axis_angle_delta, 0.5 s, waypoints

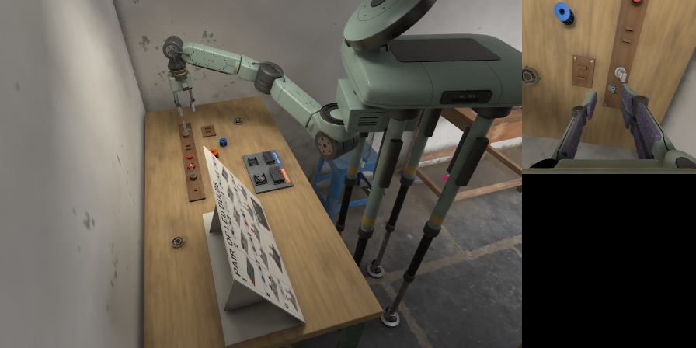R 793 -267 1002, -1 1 -100, 90 43 -1, 39. Base. Camera 456 909 1657, 3 -76 -65, -100 -1 -3

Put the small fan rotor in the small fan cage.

position: 1.7 -1.0 -7.7; rotation: -0.11 -0.10 0.99 5.4
